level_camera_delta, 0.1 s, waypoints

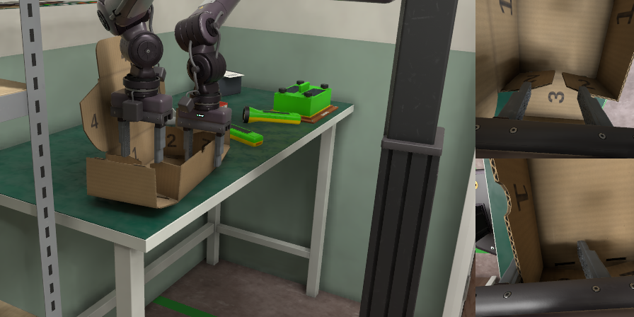R -61 426 1194, -2 100 0, -94 -2 34, 61. L -175 368 1049, -1 100 1, 94 1 -34, 63. Base. Camera 458, 1 33 94, 100 -4 0

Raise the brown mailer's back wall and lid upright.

R499454500499500498499 L505512496499500499503 B500500500
